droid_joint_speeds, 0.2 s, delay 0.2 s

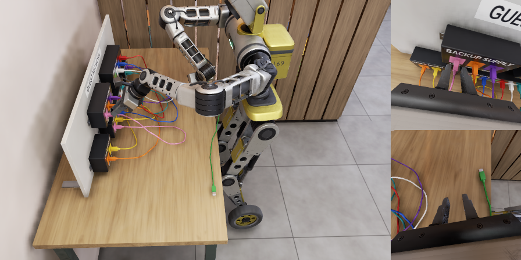R joints 97 -1 -125 126 -87 99 23, 239 -145 62, 15 -69 -71, -98 -21 0, 30. L joints 110 43 -116 104 -123 52 -109, 589 179 198, 71 -7 -70, -10 -99 0, 23. Torso joints 440. Base. Camera 403 1137 1039, -9 -69 -72, -99 13 0

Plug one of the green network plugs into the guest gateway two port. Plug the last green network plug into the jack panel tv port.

[0.00, 0.09, -0.04, 0.11, -0.03, -0.04, 0.10, 0.73, 0.10, 0.24, 0.00, 0.54, -0.21, 0.50, 0.54, 0.79, 0.000, 0.000, 0.000, 0.00]
